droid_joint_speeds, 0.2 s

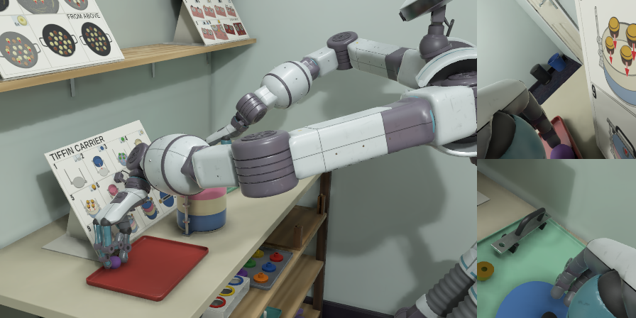R joints 125 54 -121 106 49 -54 82, 773 -284 58, 0 1 -100, 99 -17 0, 51, tips 21 22 153, 30 93 155, 6 93 155. L joints 103 37 -93 75 43 -105 111, 841 379 30, -11 22 -97, -26 -95 -18, 16, tips 20 -32 153, 23 -83 155, 8 -54 93. Torso joints 459. Base. Camera 280 1416 635, 23 -93 -29, -97 -24 1

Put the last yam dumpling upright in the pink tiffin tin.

[0.00, 0.00, 0.00, 0.00, 0.00, 0.00, 0.00, 0.58, 0.000, 0.000, 0.000, 0.000, 0.000, 0.000, 0.000, 0.000, 0.000, 0.00, 0.00, 0.00, 0.00, 0.00, 0.00, 0.00, 1.00, 0.001, -0.007, -0.004, -0.001, 0.014, -0.003, 0.002, 0.002, -0.007, 0.000, 0.000, 0.000, 0.00]
